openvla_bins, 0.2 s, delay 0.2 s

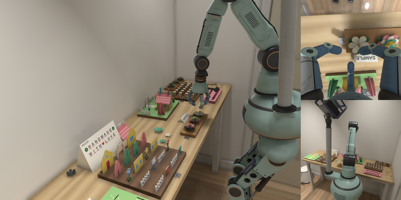R 272 37 1285, 4 92 40, -86 24 -46, 43, tips 0 -31 132, 25 14 132, -25 14 132. Base. Camera 616, -5 -92 -39

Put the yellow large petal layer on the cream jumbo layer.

134 109 159 128 138 132 79 128 128 129 129 129 129 127 129 129 128 128 128
